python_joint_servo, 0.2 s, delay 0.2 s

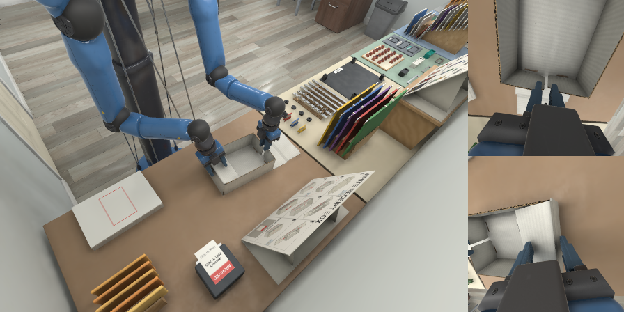R joints -21 -9 116 4 -91 41, 407 -77 84, 24 16 -96, -31 -92 -23, 55. L joints -10 10 96 0 -105 -101, 491 144 83, 1 0 -100, -93 36 -1, 19. Torso joints 720. Base. Camera 735 -501 914, -31 50 -81, 80 60 7
right.servo_j([-0.358, -0.159, 2.025, 0.067, -1.582, 0.711])
right.gripper.move(0.055)
left.servo_j([-0.174, 0.180, 1.670, -0.004, -1.839, -1.767])
left.gripper.move(0.019)
torso.move(0.720)
base.move(0.000, 0.000, 0.000)

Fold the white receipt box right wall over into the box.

right.servo_j([-0.520, -0.132, 1.873, -0.199, -1.539, 0.868])
right.gripper.move(0.032)
left.servo_j([-0.169, 0.182, 1.632, 0.003, -1.817, -1.772])
left.gripper.move(0.023)
torso.move(0.719)
